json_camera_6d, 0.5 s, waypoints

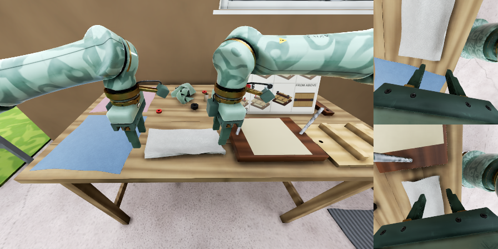R 98 27 376, 0 75 66, 10 65 -75, 51. L -139 34 365, -1 76 65, 3 65 -76, 51. Base. Head -3 41. Camera 359, 0 -75 -66
{"right": {"position": [0.098, 0.027, 0.376], "rotation": [0.995, -0.070, 0.075, 0.102, 0.654, -0.749], "gripper": 0.051}, "left": {"position": [-0.139, 0.034, 0.365], "rotation": [1.000, -0.013, 0.023, 0.026, 0.654, -0.756], "gripper": 0.051}, "base": [0.000, 0.000, 0.000], "head": [-0.050, 0.721]}

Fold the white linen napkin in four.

{"right": {"position": [0.102, 0.071, 0.413], "rotation": [1.000, -0.013, 0.009, 0.015, 0.656, -0.755], "gripper": 0.051}, "left": {"position": [-0.123, 0.080, 0.405], "rotation": [1.000, -0.016, 0.019, 0.025, 0.655, -0.755], "gripper": 0.051}, "base": [0.000, 0.000, 0.000], "head": [-0.050, 0.721]}
